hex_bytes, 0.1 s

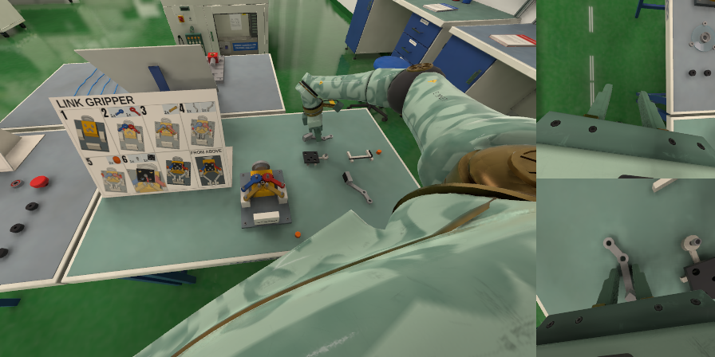R 207 512 552, 35 94 -4, -14 1 -99, 23. L -623 297 -196, -45 89 6, 11 -1 99, 44. Base. Camera 528, 0 83 55, 100 0 0

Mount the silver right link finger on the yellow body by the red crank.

800800800800800800FFF80080080080080080099A800800800
